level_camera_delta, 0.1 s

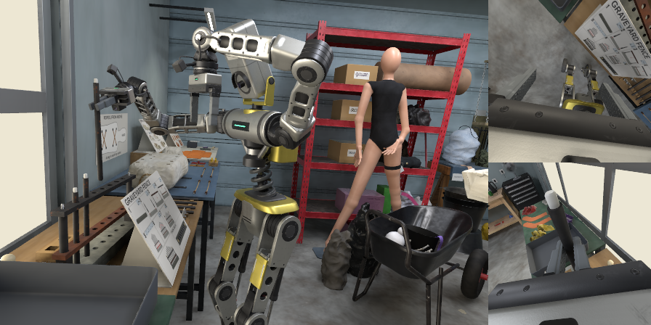R -460 22 964, -29 37 -88, -95 2 32, 15. L -113 36 857, 0 100 0, -55 0 84, 110. Base. Camera 541, 1 17 99, 100 -7 0

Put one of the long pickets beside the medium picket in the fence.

R492522497498498503485 L500500501 B500500500
